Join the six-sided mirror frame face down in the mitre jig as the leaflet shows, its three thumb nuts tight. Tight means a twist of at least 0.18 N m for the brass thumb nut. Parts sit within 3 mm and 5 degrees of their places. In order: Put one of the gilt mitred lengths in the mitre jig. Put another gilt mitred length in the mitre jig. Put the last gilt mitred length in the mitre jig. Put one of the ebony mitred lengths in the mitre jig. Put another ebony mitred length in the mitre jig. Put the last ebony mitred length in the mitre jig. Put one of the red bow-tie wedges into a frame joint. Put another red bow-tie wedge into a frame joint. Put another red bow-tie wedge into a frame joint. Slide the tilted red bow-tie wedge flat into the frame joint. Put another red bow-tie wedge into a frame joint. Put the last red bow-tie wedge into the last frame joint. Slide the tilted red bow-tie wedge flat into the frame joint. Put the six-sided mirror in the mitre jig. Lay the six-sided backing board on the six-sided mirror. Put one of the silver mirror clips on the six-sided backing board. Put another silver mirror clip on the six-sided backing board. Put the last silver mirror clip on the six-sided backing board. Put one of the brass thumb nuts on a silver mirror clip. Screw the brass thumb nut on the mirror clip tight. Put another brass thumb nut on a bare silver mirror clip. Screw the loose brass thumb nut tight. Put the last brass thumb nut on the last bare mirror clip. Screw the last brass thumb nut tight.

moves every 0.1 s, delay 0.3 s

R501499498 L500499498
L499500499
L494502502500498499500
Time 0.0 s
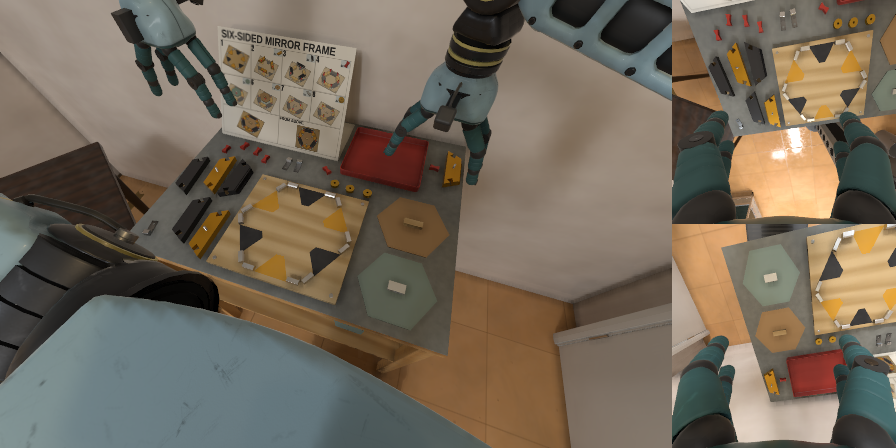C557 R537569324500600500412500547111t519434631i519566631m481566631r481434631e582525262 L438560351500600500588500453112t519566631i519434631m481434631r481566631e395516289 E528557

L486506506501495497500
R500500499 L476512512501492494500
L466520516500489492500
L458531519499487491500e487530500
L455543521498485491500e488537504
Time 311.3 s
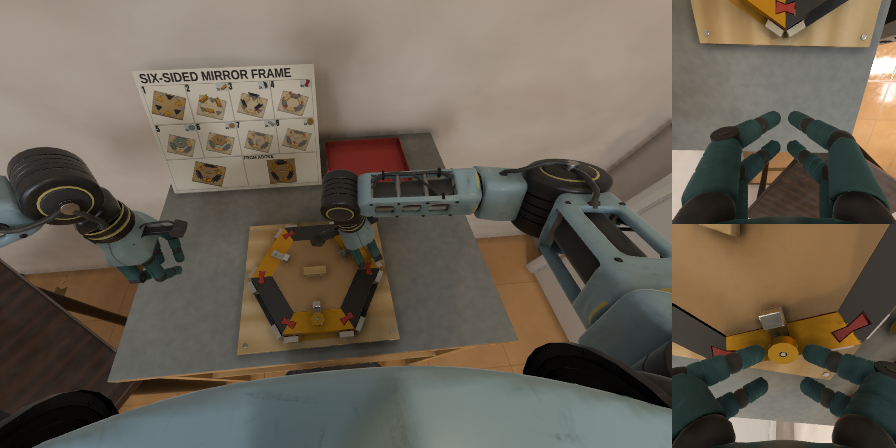C558 R514636317524597509465500594031t518476609i519524609m481523609r481477609e575570301 L420610294500600500510500400007t519512631i519489631m481488631r481511631e371544236 E495558

R483488535499463503500
R477494547499449503500e487484508
R473497555501440502500e484484508
R471500558503436501500e482487507
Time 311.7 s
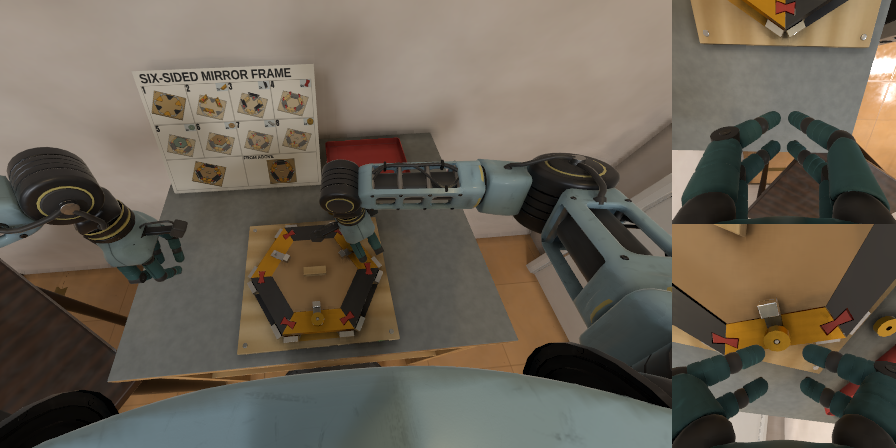C558 R512631320522597511455500589032t518476609i519524609m481524609r481476609e575567301 L420609294500600500510500400007t519512631i519489631m481488631r481511631e371544236 E495558

R472505556506438500500e482493505
R475512551507444499500
R483520536507460499500
R491523521505477499500
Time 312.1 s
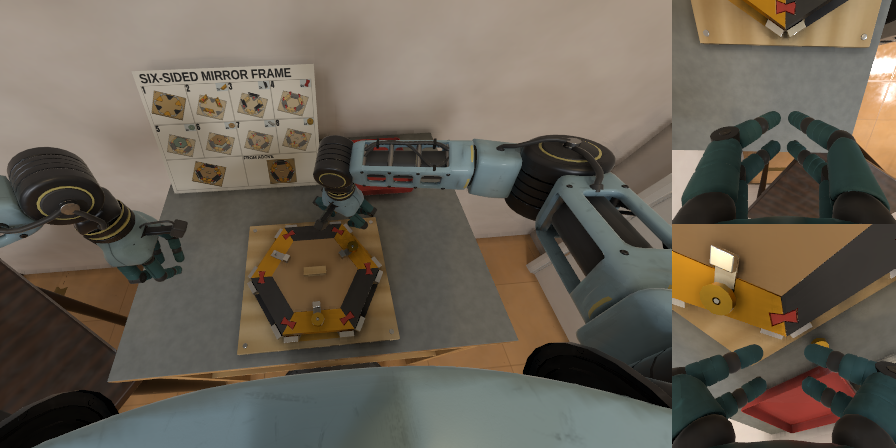C558 R503630338510597520411500545035t518474610i519526610m481525610r481475610e570562304 L420610294500600500510500400007t519512631i519489631m481488631r481511631e371544236 E495558

R497520508503490500500
R500512502
R501506500
R501503499501499501500
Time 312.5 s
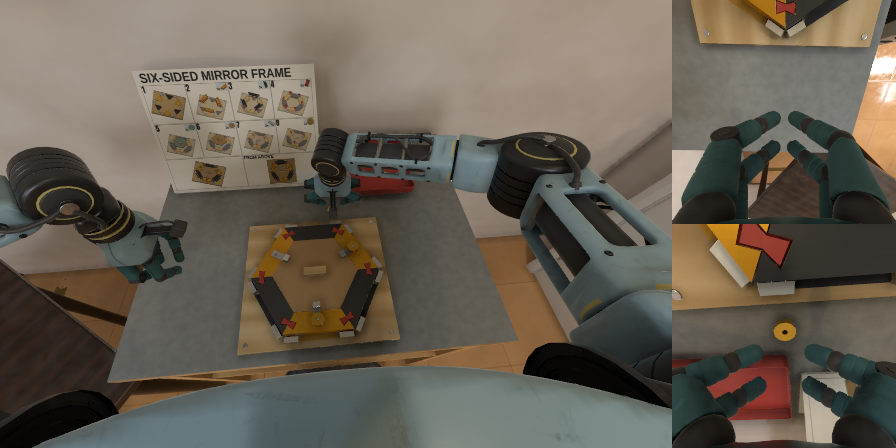C558 R496636352499596528400500495035t518474610i519526610m481525610r481475610e564563304 L420609294500600500510500400007t519512631i519489631m481488631r481511631e371544236 E495558

hold
hold
hold
hold
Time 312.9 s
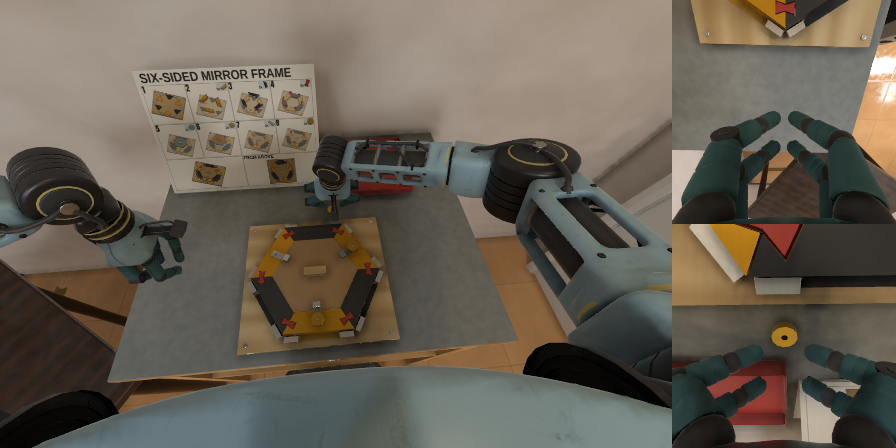C558 R496639353498596529400500491035t518474610i519526610m481525610r481475610e563565304 L420609294500600500510500400007t519512631i519489631m481488631r481511631e371544236 E495558

hold
R501503499
R500506498500499500500
R500510498
R501510499
R501510499500500500500
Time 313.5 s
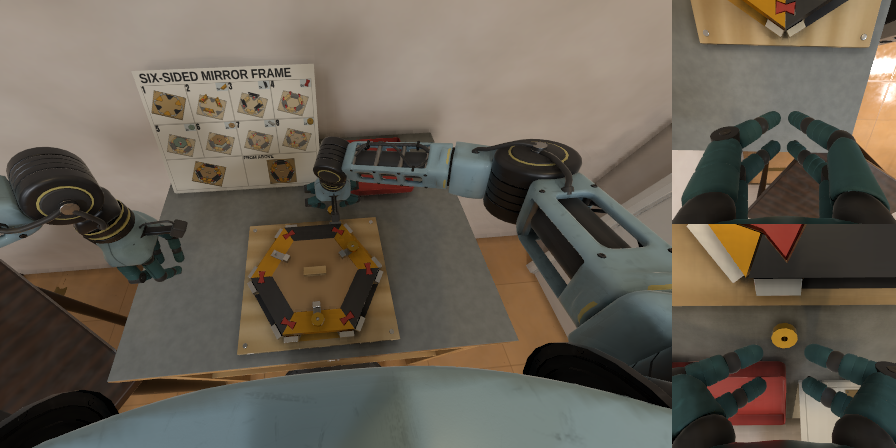C558 R496639353497596529400500491035t518474610i519526610m481525610r481475610e564565304 L420609294500600500510500400007t519512631i519489631m481488631r481511631e371544236 E495558

R501508499t500505499i500495499m500496499r500505499
R501505499t500509499i500491499
R501503499t500509499i500491499m500495499
Rm500495500r500505500
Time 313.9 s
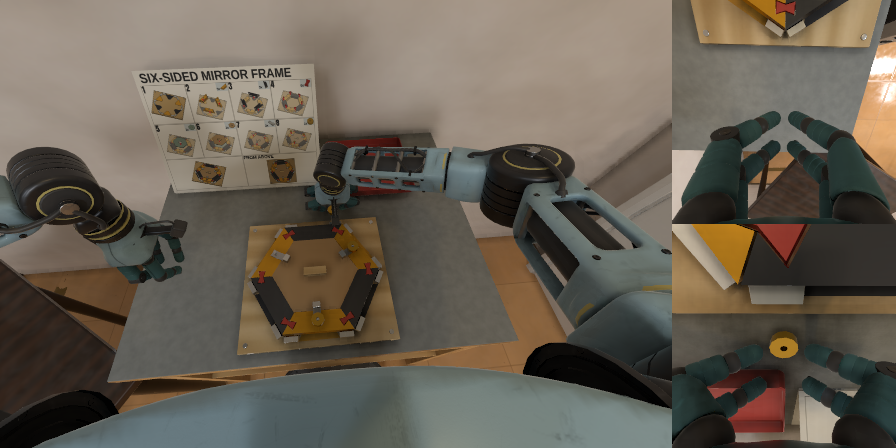C558 R496643353497596529401500490035t518474610i519526610m481525610r481475610e563567304 L420609294500600500510500400007t519512631i519489631m481488631r481511631e371544236 E495558

Rt500500499i500500499m500495500r500505500
Rt500501499i500499499m500499500r500500501
Rt500503499i500496498m500499499r500501499
Rt500505498i500493496m500497497r500503497
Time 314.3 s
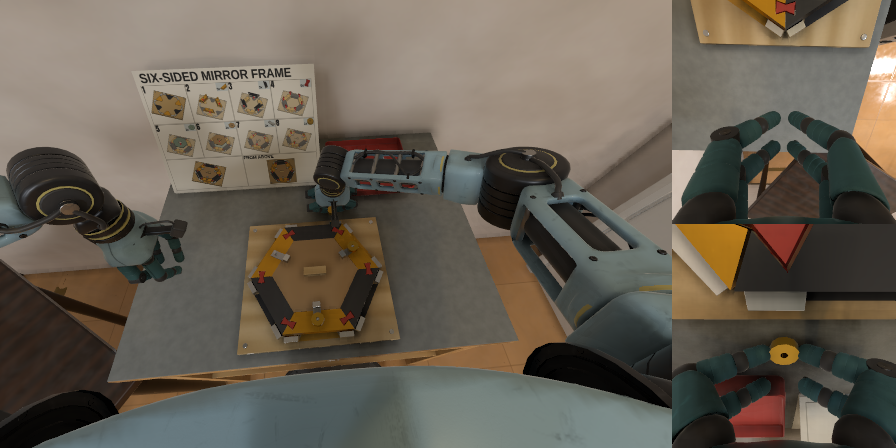C558 R496644353497596529401500490021t518482609i519519610m481521609r481480609e562567304 L420609294500600500510500400007t519512631i519489631m481488631r481511631e371544236 E495558

R501498499t500505497i500492495m500495496r500505496
R501488499i500492496m500496497
R501476498500499500500t500505498i500492496m500497499
R498464495499495499500
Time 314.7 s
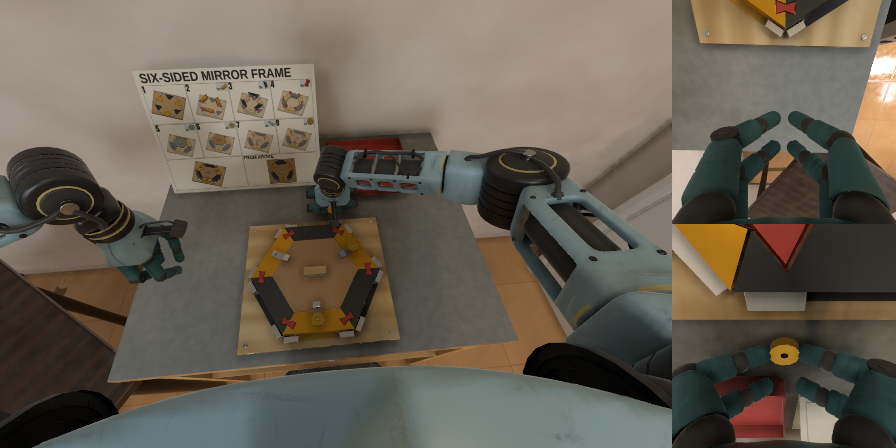C558 R496644353497596529401500490020t518482609i519519609m481518608r481482608e562568303 L420609294500600500510500400007t519512631i519489631m481488631r481511631e371544236 E495558

R493460490498488498500r500501500e503479505
R482467479496474496500e498481504
R473478467493460495500e490485504
R466489459492449495500t500504498i500493497m500501501r500499501
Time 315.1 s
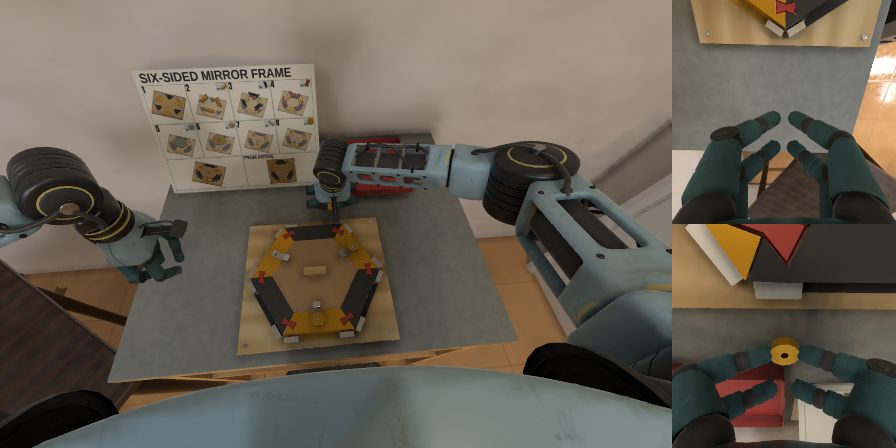C558 R496638352497596529401500488019t518483609i519519609m481514605r481486605e564565304 L420609294500600500510500400007t519512631i519489631m481488631r481511631e371544236 E495558

R463495455493444497500
R463498454494443499500t500503498m500502501
R462499454495442501500i500494497r500499501
R462499454496442503500r500499501
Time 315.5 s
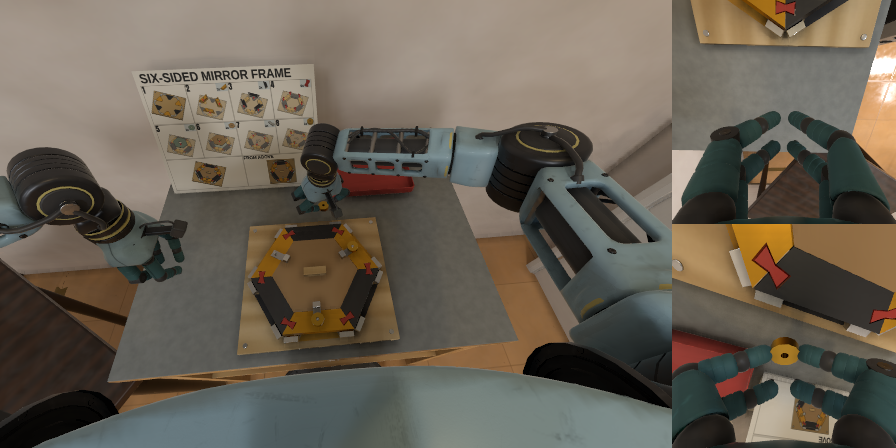C558 R487630343492597521413503451019t518483609i519519609m481514606r481487606e562559305 L420610294500600500510500400007t519512631i519489631m481488631r481511631e371544236 E495558

R462499454497442505500
R463499455499443507500i500493496e478505498
R465499457500446509500t500504498
R472502465500457508500m500499500r500500499
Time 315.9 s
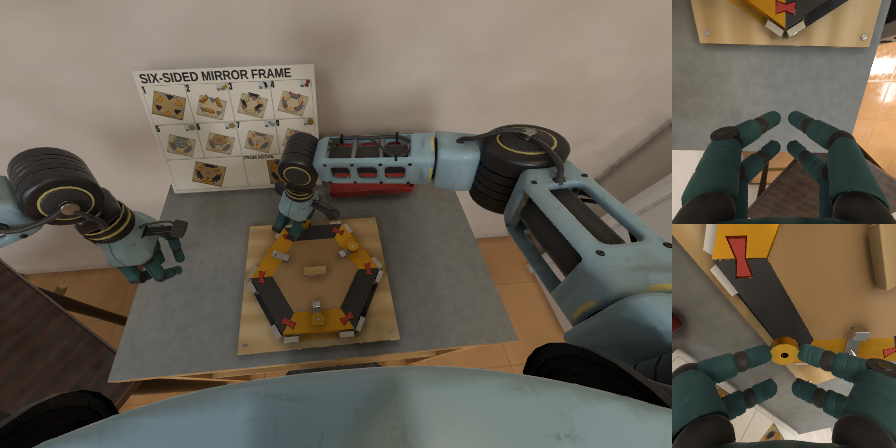C558 R474629328483598506464499407020t518483609i519519610m481515607r481485607e556561305 L420610294500600500510500400007t519512631i519489631m481488631r481511631e371544236 E495558

R481503475500469507500
R490503485500482505500
R495502492500491503500
hold
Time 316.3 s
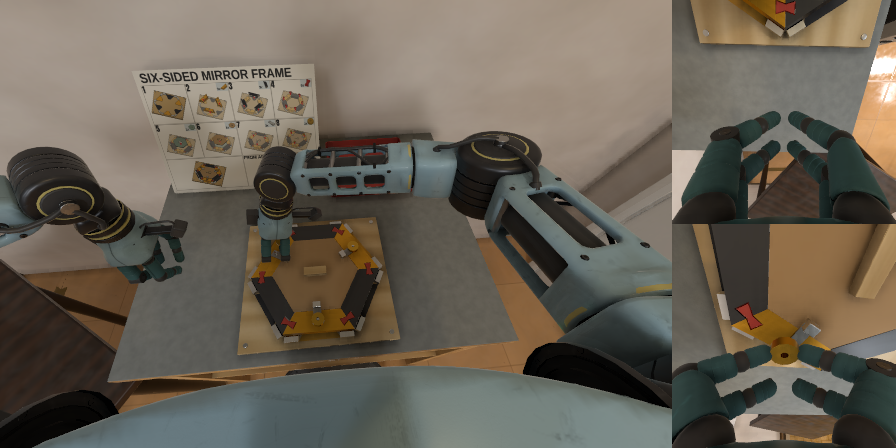C558 R462629313476597492526498403020t518483609i519519609m481515607r481485607e549563305 L420609294500600500510500400007t519512631i519489631m481488631r481511631e372544236 E495558

R500500498500499501500
hold
hold
hold
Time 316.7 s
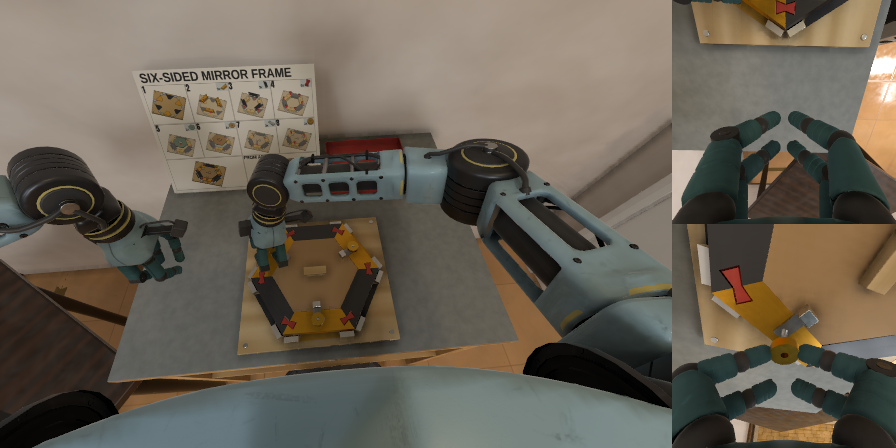C558 R458630309474596488541499409020t518483609i519519609m481514606r481485606e548565304 L420609294500600500510500400007t519512631i519489631m481488631r481511631e371544236 E495558

hold
hold
R501502499500499499500
R501505499500499498500
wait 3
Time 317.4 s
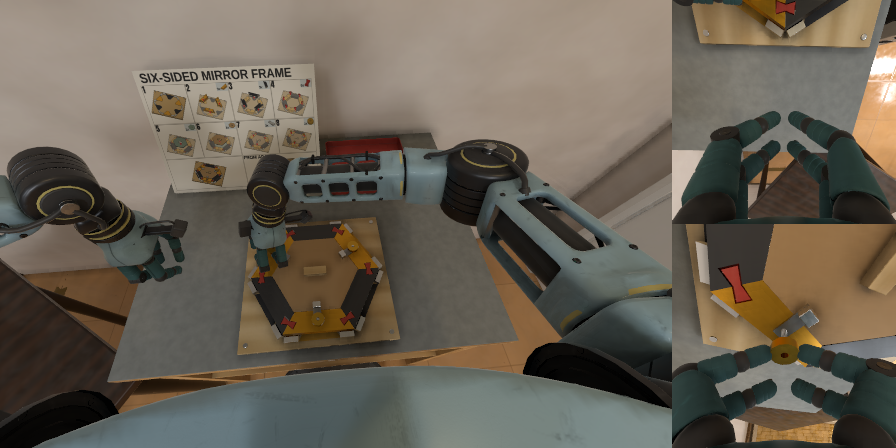C558 R458631309474596487542499409020t518483609i519519609m481514606r481485606e548565304 L420609294500600500510500400007t519512631i519489631m481488631r481511631e371544236 E495558

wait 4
R500501499
R500504499
R501505499
R501506500
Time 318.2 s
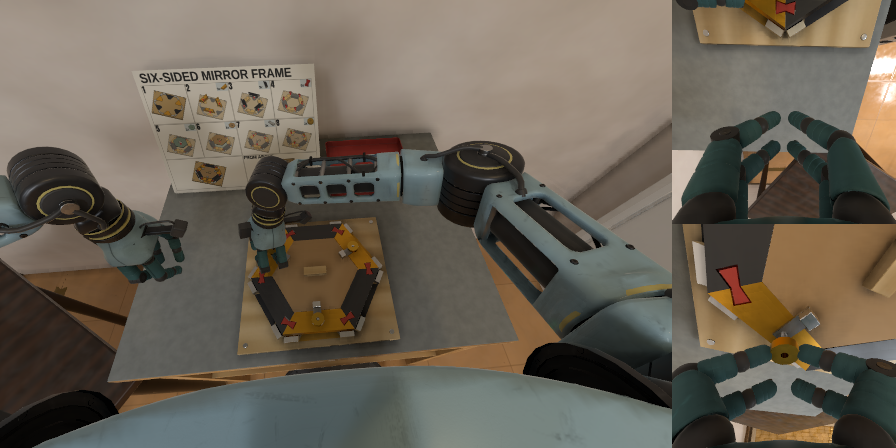C558 R458632309475596487542499409020t518483609i519519609m481514606r481485606e547565304 L420609294500600500510500400007t519512631i519489631m481488631r481511631e372544236 E495558

R501505500
R501505499
hold
hold
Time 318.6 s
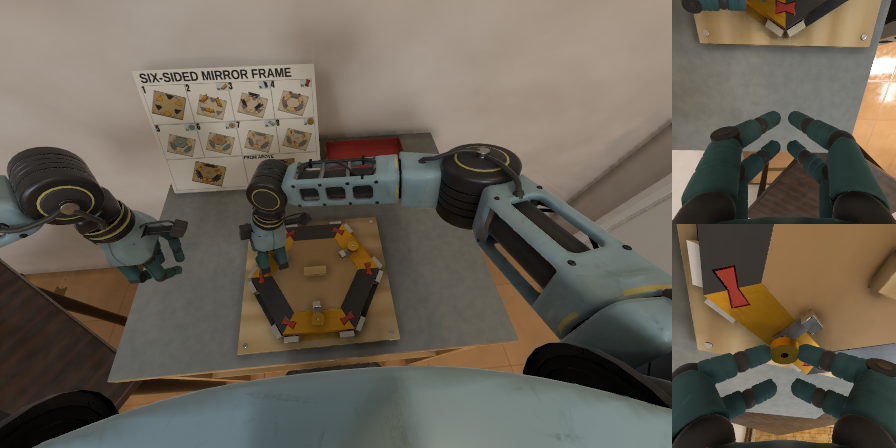C558 R458634309475596487542499409019t518483609i519519609m481514606r481485606e546566303 L420609294500600500510500400007t519512631i519489631m481488631r481511631e371544236 E495558

hold
R500500502500514500500
R500500505500530500500
R500500508501548500500
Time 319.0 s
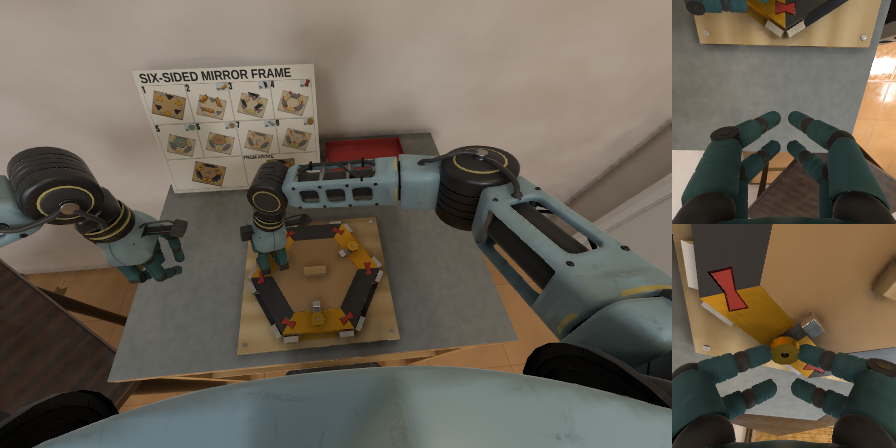C558 R458635309475596487542499409019t519483609i519519609m481514606r481485606e546567303 L420609294500600500510500400007t519512631i519489631m481488631r481511631e371544236 E495558

R501500510501560500500e503497501
R503500511500567500500e499496501
R505500512500571501500e495500499
R508500511500572501500e491505497
